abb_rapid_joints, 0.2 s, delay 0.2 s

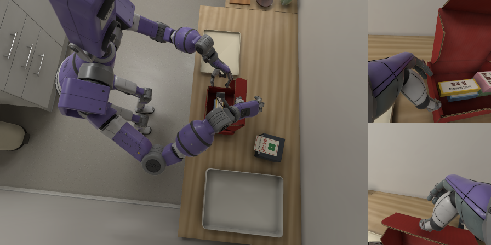R joints 92 37 -46 92 58 -55 52, 668 -77 271, 18 61 -77, 97 -1 23, 49, tips 15 15 124, 21 79 126, 4 78 125, -12 79 121. L joints 56 23 -24 103 38 -69 51, 575 57 86, 1 -61 -79, -99 -9 6, 60, tips 15 -9 124, 24 -84 126, 6 -84 125, -10 -40 66. Torso joints 392. Base. Camera 428 -364 1058, -2 20 -98, 100 10 0
T_ROB_R: MoveAbsJ [92.3,36.7,-46.0,91.9,58.4,-54.8,52.0], vmax, fine, tool0;
T_ROB_R: g_MoveTo 48.5;
T_ROB_R: Set_thumb [15.0,15.0,124.3];
T_ROB_R: Set_index [20.7,78.6,125.6];
T_ROB_R: Set_middle [4.0,78.3,125.2];
T_ROB_R: Set_ring [-12.4,78.9,121.4];
T_ROB_L: MoveAbsJ [56.4,22.7,-24.3,103.5,37.9,-69.1,50.8], vmax, fine, tool0;
T_ROB_L: g_MoveTo 60.0;
T_ROB_L: Set_thumb [15.2,-9.1,124.4];
T_ROB_L: Set_index [23.9,-84.0,125.6];
T_ROB_L: Set_middle [6.2,-84.2,125.1];
T_ROB_L: Set_ring [-9.6,-40.3,66.2];
Set_torso [392.4];
Set_base [0.0,0.0,0.0];

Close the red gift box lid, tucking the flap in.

T_ROB_R: MoveAbsJ [86.2,40.7,-45.5,101.2,54.8,-54.5,57.5], vmax, fine, tool0;
T_ROB_R: g_MoveTo 48.1;
T_ROB_R: Set_thumb [15.0,15.3,124.3];
T_ROB_R: Set_index [20.6,79.2,125.6];
T_ROB_R: Set_middle [4.0,77.9,125.1];
T_ROB_R: Set_ring [-12.4,79.0,121.4];
T_ROB_L: MoveAbsJ [55.8,22.4,-24.6,102.7,37.4,-68.0,50.3], vmax, fine, tool0;
T_ROB_L: g_MoveTo 59.7;
T_ROB_L: Set_thumb [15.3,-9.1,124.4];
T_ROB_L: Set_middle [6.2,-84.4,125.1];
T_ROB_L: Set_ring [-9.9,-40.3,66.5];
